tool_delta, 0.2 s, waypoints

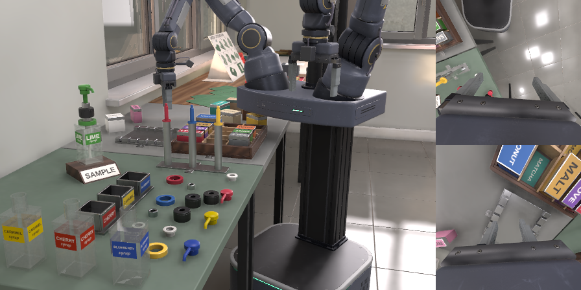R -183 378 1734, 1 100 0, 31 -1 -95, 47. L 247 236 1266, 0 100 0, 77 0 -64, 110. Base. Camera 495, 0 29 96, 100 0 0

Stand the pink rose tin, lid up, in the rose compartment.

R483445499501499545500 L500500500 B500500500
